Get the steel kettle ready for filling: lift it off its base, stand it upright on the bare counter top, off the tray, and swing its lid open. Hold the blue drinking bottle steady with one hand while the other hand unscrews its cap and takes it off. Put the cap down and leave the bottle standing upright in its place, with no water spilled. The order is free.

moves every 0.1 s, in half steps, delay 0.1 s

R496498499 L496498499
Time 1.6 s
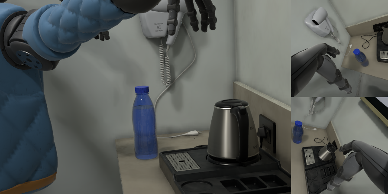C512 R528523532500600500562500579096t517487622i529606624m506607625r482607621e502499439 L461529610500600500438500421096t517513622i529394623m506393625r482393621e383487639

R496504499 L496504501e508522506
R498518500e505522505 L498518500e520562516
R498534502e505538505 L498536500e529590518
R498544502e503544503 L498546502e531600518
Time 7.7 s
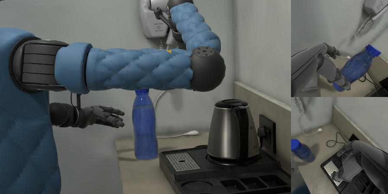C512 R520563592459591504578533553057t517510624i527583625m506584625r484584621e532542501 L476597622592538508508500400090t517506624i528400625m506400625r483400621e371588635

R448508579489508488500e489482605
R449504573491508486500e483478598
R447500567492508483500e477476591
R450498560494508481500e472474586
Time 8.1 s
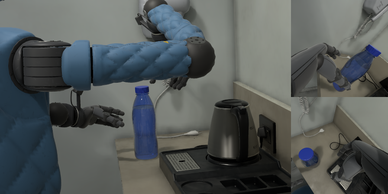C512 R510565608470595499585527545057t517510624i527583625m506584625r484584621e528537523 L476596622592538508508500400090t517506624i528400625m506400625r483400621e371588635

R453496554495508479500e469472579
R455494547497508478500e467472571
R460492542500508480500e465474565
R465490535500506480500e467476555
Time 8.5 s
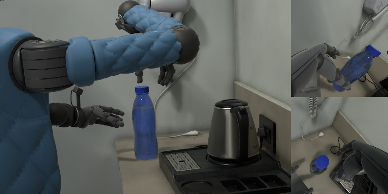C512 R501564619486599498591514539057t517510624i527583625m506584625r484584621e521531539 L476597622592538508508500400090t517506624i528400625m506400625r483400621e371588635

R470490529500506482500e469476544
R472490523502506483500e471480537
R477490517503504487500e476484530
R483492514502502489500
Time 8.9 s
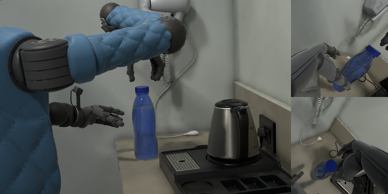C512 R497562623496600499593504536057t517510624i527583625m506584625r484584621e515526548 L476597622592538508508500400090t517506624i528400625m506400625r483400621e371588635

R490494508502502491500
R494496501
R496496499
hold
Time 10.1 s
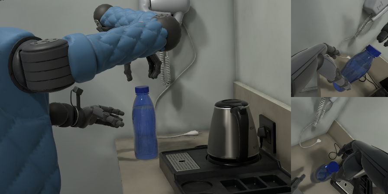C512 R496562625500600500593500535057t517510624i527583625m506584625r484584621e514525549 L476597622592538508508500400090t517506624i528400625m506400625r483400621e371588635

R497504497t500501500i500499500m500499500r500498500e500496500 L516504500t500499500r500502500e510512488
R498512498t500508500i500496500m500498500e500494498 L531510503t500493501i500505501m500502500e515524474
R500516498t500501500i500499500m500499500e500496500 L544516504t500498500i500501500e520530463
R500518498t500508499i500495500m500497500 L548518505t500495501i500504501m500503500e527522465
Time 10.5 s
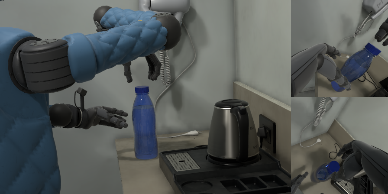C512 R496564625500600500594500535052t517514624i527581625m506583625r484582621e514524549 L481599623592538508508500400085t517504624i528403625m506401624r483402621e374592630

R500520498t500498500i500501500m500499500 L546518504t500488502i499508501m500505500
R498520498i500501500 L542516503t500481502i499512501m500506500
R498516498t500496500 L535510502t500506498i500496499m500498500
R498514498e500502500 L529510502i501492499
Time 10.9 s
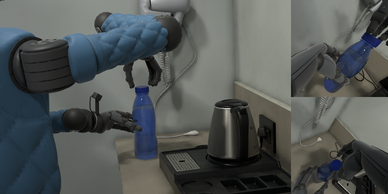C512 R496569625500600500594500535051t517513624i527581625m506581625r484582621e514526549 L492603624592537507508500400069t517493626i528409626m506407624r483402621e381594625

R498512498 L523510501t500513497i501492499
R498506498 L513502501t500506498i500497499
L504498499t500501500
R498498498 L500498498i500501500
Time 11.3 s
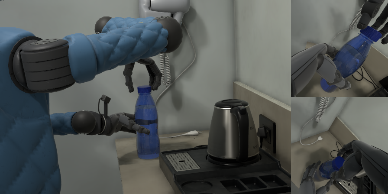C512 R496571625500600500593500535053t517512624i527581625m506582625r484582621e514526549 L496605624592538508508500400088t517506623i528401625m506402624r483402621e383593624

hold
hold
Rt500503500i500497500r500497500 Lt500497500i500504500m500503500r500503500
Rt500505500i500495500r500495500 Lt500495500i499505500m500505500r500505500
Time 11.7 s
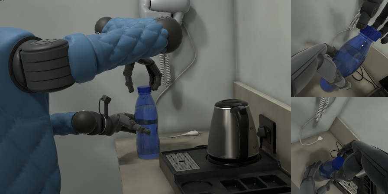C512 R496571625500600500593500536053t517512624i527581625m506582625r484582621e514526549 L496605624592538507508500400086t517505624i528402625m506402624r483402621e383593624

Rt500505500r500495500 Li500505500m500505500r500505500
Rt500504500i500500499r500495500 Lt500496500i500505500m500505500r500505500
Rt500504500i500501500r500495500 Lt500495500i500505500m500505500r500505500
Rt500504500r500495500 Li500501500m500505500r500505500
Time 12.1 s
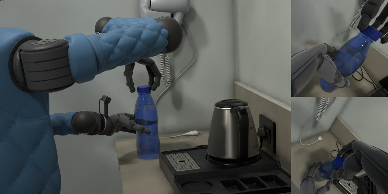C512 R496571625500600500593500535046t517518624i526579624m506582625r485576621e514526549 L496605624592538508508500400075t517499624i528408625m506408624r483408621e383593624

Rt500504500r500495500 Lt500496500m500499500r500505500
Rt500504500r500495500 Lt500488501i499508501m500504500r500504500
Rt500504500r500495500 Lt501474499i499517500m500508500
Rt500504500r500495500 Lt502462495i498523499m500513499r500506500
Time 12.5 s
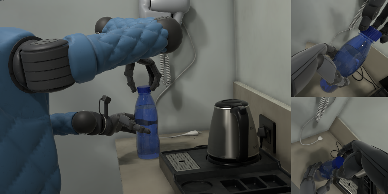C512 R496571625500600500593500536042t517522624i527580625m506582625r485569621e514526549 L496605624592538508508500400070t517496624i528410625m506409625r484412621e383593624

Rt500504500r500494500
Rt500504500r500494500 Li498523498m500513498
Rt500504500r501494500
Rt501511497i499493499m500496499r499511500
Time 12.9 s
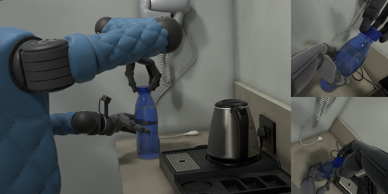C512 R496571625500600500593500536039t517526624i527580625m506582625r486563622e514526549 L496605624592538507508500400068t517495624i527410625m506410625r484413621e383593624

Rt502524491i499485497m500491498
Rt504533486i498479496m500488498r499510499
Rt503526490i499484497m500490498
Rt503521493i499487498m500491498
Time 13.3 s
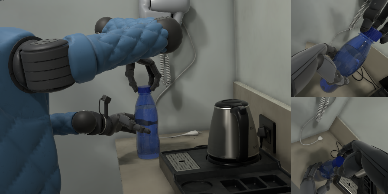C512 R496572625500600500593500536034t517529623i526578624m506582624r485574621e514526549 L496605624592538507508500400068t517495624i527411625m506410624r484413621e383593624

R498496498500496500500r500501500
R498496498500476500500
R497496497500454500500
R497496497500440500500t502524491i499485497
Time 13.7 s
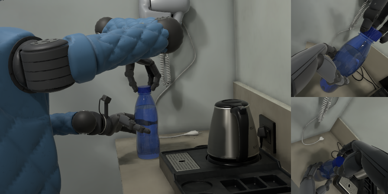C512 R496571625500600500588500547034t519529623i526578624m506581624r485575621e517527545 L496605624592538508508500400068t517495624i527411625m506410624r484413621e383593624

R498496498500432500500t500527489i499483496m500490498
R496496499500426500500t499530487i499482496m500489498e531506448
R495494497500420502500t497529488
R499494494500416502500m500486497r500498500
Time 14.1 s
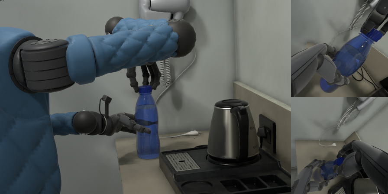C512 R495572625500600499552500585026t521534622i526571623m506581624r485575621e524529534 L496605624592538508509500400068t517496624i527411625m506410624r484414621e384593624

R501494496500416500500t498525489m500483496r501493499
R500494498500418500500t497522490i500492499m500482496
R500494498502420502500t496520491m500482496r501491498
R502492498502420502500t498523489i499492498m500488497r500495499 Lt500462494m500511499r500505500
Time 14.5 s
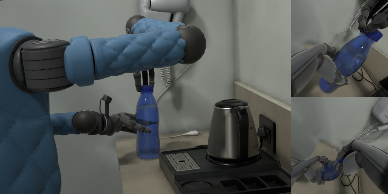C512 R495572624500600500484500599008t522543619i525560621m506574624r485574621e527533528 L497605624592538508509500400068t518496624i527411625m506411624r484414621e384593624

R502492498500422500500t499522490i499493498m500489498r500495499
R500494498500426500500i499492498m500492499r500496500 L494498499500500498500
R502498498500430500500i499489496r500497500
R502498498498434500500t500514493i499487496m500495499r500497500e478506546
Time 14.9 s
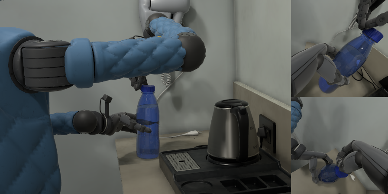C512 R495571624500600501438500579000t521554616i525562623m506565622r485568620e525538533 L497604624592538508508500400068t518495624i527411625m506410624r484414621e384593624

R500498498498442500500i499486495m500496499r500497499 L494500499
R500498500498462500500t500513493i499485495m500496499r500497500
R500500498498484500500t501513493i499484495r500497500
hold
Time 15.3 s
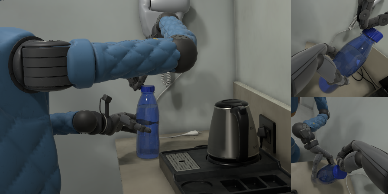C512 R495571624500600501415499552000t520556616i525563623m506561622r486565620e521538539 L497605624592538508508500400068t518495624i527411625m506410624r484414621e384593624

Ri499483494m500497499r500497500
Rt501513492i499482494
R500496498t500506497i499487496m500500501r500501500
R500490498t498482505i500502500m500510502r499511501
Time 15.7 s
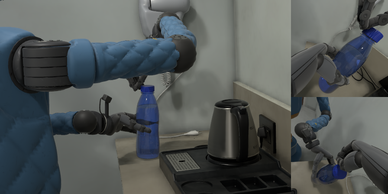C512 R495571623500600501414499551000t520557616i525563624m506561622r486562620e521538540 L497605624592538508508500400068t518495624i527411625m506410624r484414621e384593624

R500482498t497460508i501516501m500515502r499515501
R500476498t498460507i502519501m500520502r498518501
R502476498t497458504
R503482497t496461500
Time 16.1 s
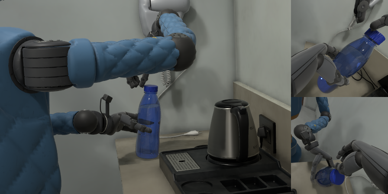C512 R495566624500600501414499551039t520525623i527580625m506580625r484581621e521536540 L497604624592538508508500400068t517496624i527411625m506411624r484413620e384593623

R502488498498518500500t496474499
R496492499500540500500t499498500
R498496498500556500500t500509501e520488463
R498496498500566500500
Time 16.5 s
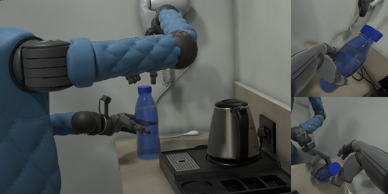C512 R496565624500600500431500572060t516506623i527582625m506583625r484583621e524534535 L496605624592537508508500400068t517496624i527411625m506410624r484414621e383594624

R498496500500572500500
R496496501500576500500t500502500
R496498501500578500500
R498498500500580500500
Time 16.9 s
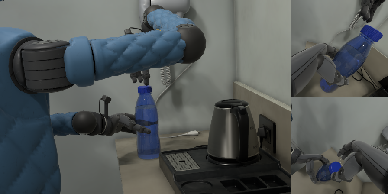C512 R496565624501600500474500597056t517510624i527582625m506583625r484583621e526529528 L496605624593537508508500400068t517496624i527411625m506410624r484414621e383594624

R498496502500584502500
R498496502500586502500e484470528
R498498502500584500500
R498496502500582500500
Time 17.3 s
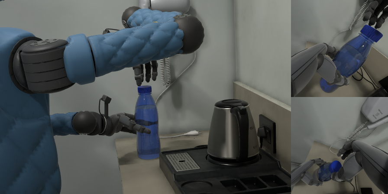C512 R497565624500600500537500593055t517511624i527582625m506583625r484583621e524523533 L496605624592537508508500400068t517496624i527411625m506411624r484414621e383594624

R498498500500578500500
R500498500500572500500e467486553
R500498500500566500500 Le503496505
R500498500498558500500
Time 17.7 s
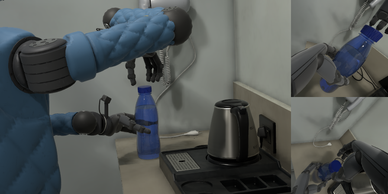C512 R497565625500600501582500557055t517511624i527582625m506583625r484583621e517520544 L496605624593537508508500400068t517496624i527411625m506411624r484414621e384594624

R498496500498540500500
R498500498500518498500
R498498498500504498500
hold
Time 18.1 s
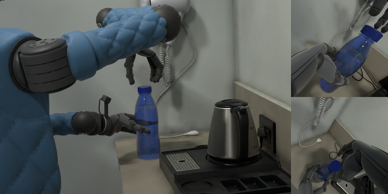C512 R497565625500600500594500535055t517511624i527582625m506583625r484583621e514519548 L496605624593537508508500400068t517496624i527411625m506411624r484414621e384593624

hold
hold
hold
hold
